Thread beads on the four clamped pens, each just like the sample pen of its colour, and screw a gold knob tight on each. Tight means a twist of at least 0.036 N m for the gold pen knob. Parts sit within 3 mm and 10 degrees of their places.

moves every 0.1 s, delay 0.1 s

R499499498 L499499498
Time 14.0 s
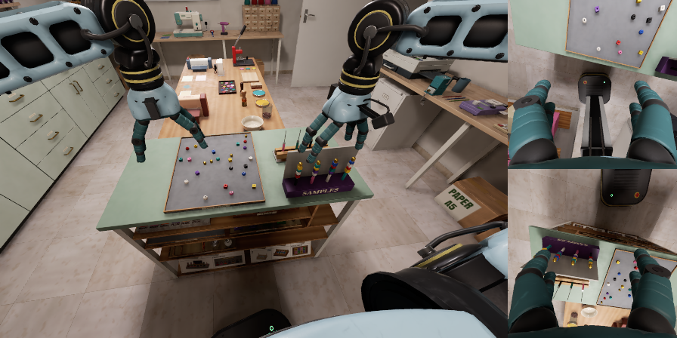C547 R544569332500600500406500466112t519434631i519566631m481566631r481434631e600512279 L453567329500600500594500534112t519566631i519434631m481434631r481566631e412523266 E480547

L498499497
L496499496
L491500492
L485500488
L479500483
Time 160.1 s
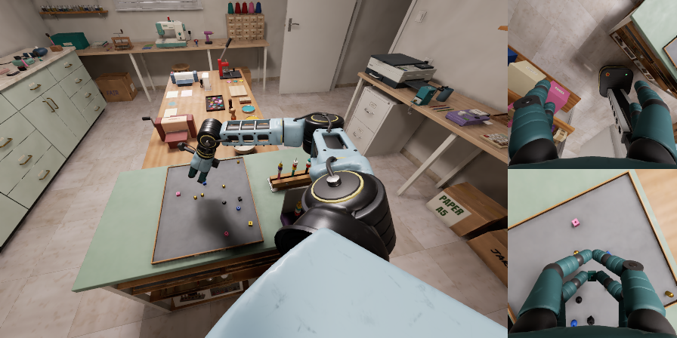C546 R451628365463592511527499596000t519493630i519507630m481512631r481486631e547568345 L382567215500600500558500581112t519566631i519434631m481434631r481566631e405540148 E446546

R578479511499532499500
R579479511499532499500
R579478511499532499500e548459465
R579479511499532499500e544461460
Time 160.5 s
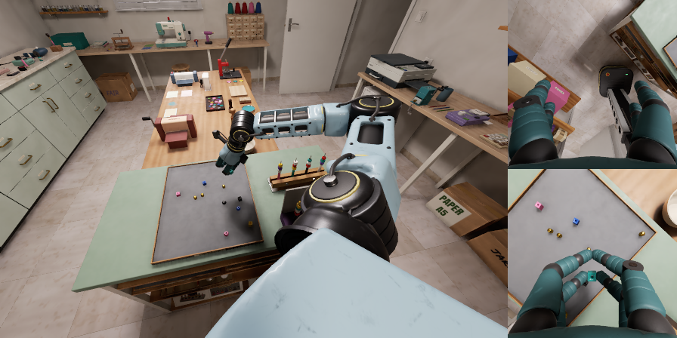C546 R478621369470592524562500579000t519493630i519507630m481512631r481486631e568553337 L382567215500600500558500581112t519566631i519434631m481434631r481566631e405540148 E446546

R578479511499532499500e539466457
R577479511499532499500e533470456
R571481510500530499500
R564485509500527499500
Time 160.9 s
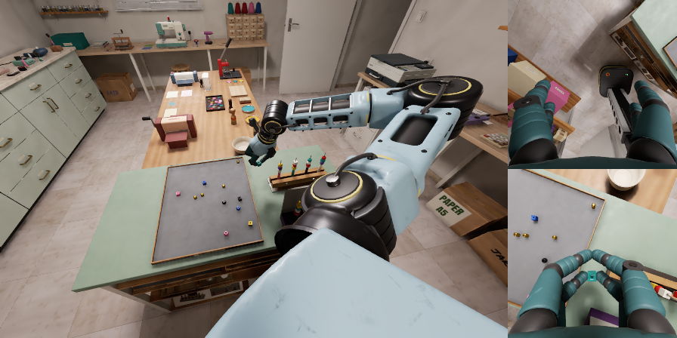C546 R505613373481593532586500550000t519493630i519507630m481512631r481486631e582540322 L382567215500600500558500581112t519566631i519434631m481434631r481566631e404539148 E446546

R548493506500520499500
R533500504500514500500
R518503502
R509502501
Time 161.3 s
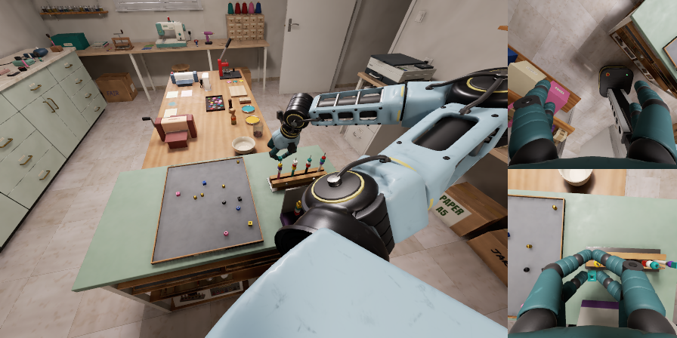C546 R523610376490593536597500526000t519493630i519507630m481512631r481486631e587535312 L381567215500600500558500581112t519566631i519434631m481434631r481566631e404539148 E446546

hold
hold
hold
hold
hold
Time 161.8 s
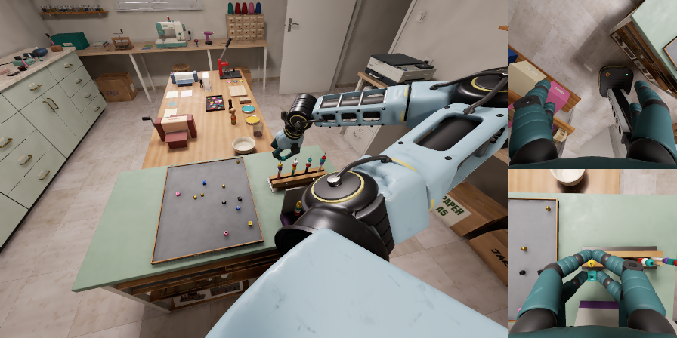C546 R526611376491593537597500523000t519493630i519507630m481512631r481486631e587534311 L382567215500600500558500581112t519566631i519434631m481434631r481566631e404539148 E446546

hold
R499500499
hold
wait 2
R501499499
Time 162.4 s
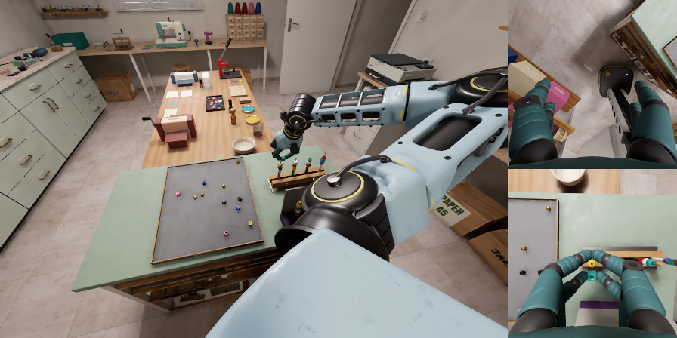C546 R525611376491593537597500523000t519493630i519507630m481512631r481486631e587534312 L382567215500600500558500581112t519566631i519434631m481434631r481566631e404539148 E446546

hold
R500500503
R499501509
R498502511
R499503508
R500504502
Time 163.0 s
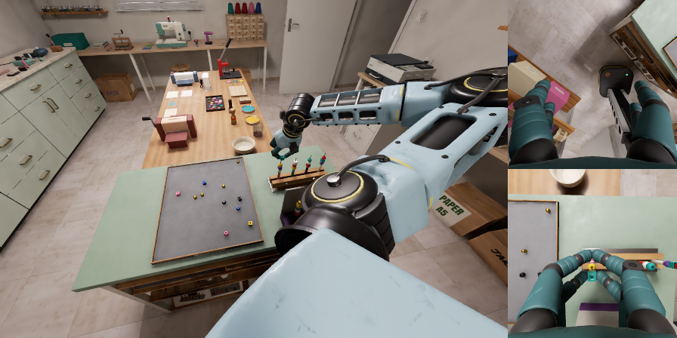C546 R525611379491593536597500523000t519493630i519507630m481512631r481486631e586535313 L381567215500600500558500581112t519566631i519434631m481434631r481566631e404539148 E446546

R501504499
R501505498
R501507499
R501509500
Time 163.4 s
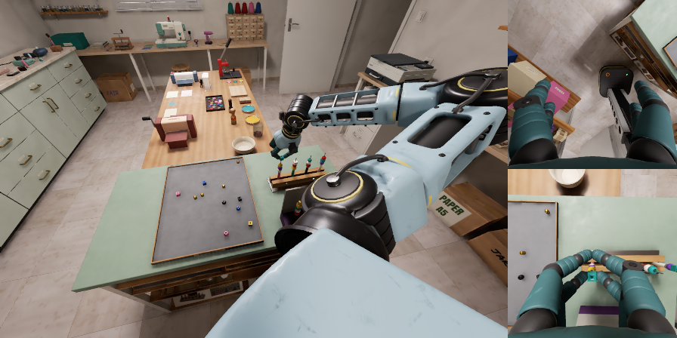C546 R525613379491593537597500523000t519493630i519507630m481512631r481486631e586535314 L382567215500600500558500581112t519566631i519434631m481434631r481566631e404539148 E446546

R501511500
R500511499
R501509498
R501506499
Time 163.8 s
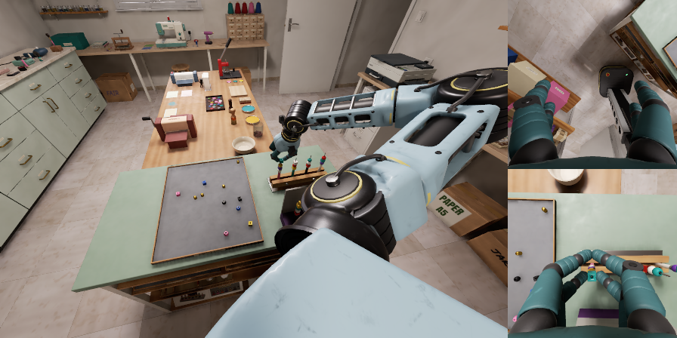C546 R525617379491593537597500523000t519493630i519507630m481512631r481486631e585536316 L382567215500600500558500581112t519566631i519434631m481434631r481566631e404539148 E446546

hold
R500501499
hold
hold
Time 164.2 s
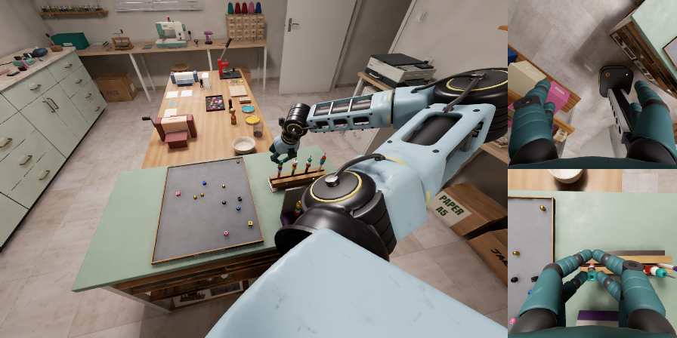C546 R525619379491593537597500523000t519493630i519507630m481512631r481486631e585536316 L382567215500600500558500581112t519566631i519434631m481434631r481566631e404539148 E446546

hold
R501499499t500500499i500499499m500495498r500504498
R501497499t500492500i500507500m500502499r500498499
R501491499t500484501i500515501m500510500r500491500
R500483499t500483501i500517501m500513500r500490500
R497474496500498500500r500491500
